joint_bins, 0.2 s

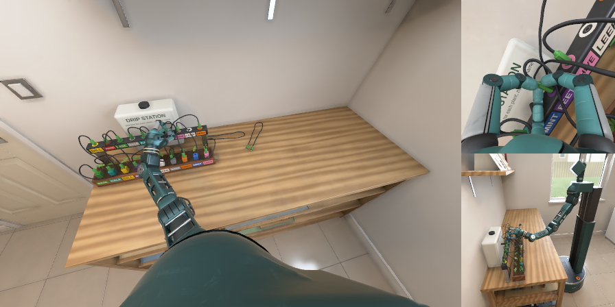R joints -27 39 50 51 51 115, 759 155 193, 93 -30 -20, -20 2 -98, 8, tips 0 -10 134, 13 7 140, -11 6 140. Torso joints 638. Base. Camera 104 -19 708, 62 -15 -77, -24 -97 0

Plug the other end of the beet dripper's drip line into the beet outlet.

128 128 129 129 127 127 0 128 117 133 141 136 137 114 136 138 128 128 128 128
